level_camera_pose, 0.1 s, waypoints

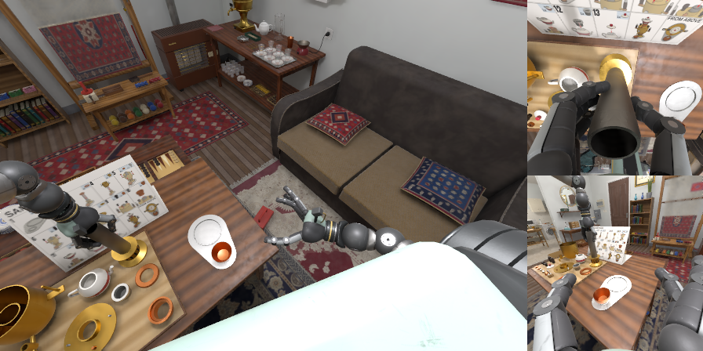R 36 590 283, -96 9 28, 28 0 96, 118, tips 0 -69 145, 23 102 129, 0 67 147, -23 102 129. L -532 663 264, 0 100 0, 78 0 62, 41, tips 0 30 144, 23 -16 144, 0 -29 147, -23 -20 145. Base. Head -19 53. Camera 877, 0 79 61, 100 0 0
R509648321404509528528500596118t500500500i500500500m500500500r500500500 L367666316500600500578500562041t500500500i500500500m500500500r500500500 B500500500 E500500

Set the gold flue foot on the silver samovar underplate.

R509648321404508528528499596118 L367664316500600500578500562027t500466485i500510496m500530490r500517494
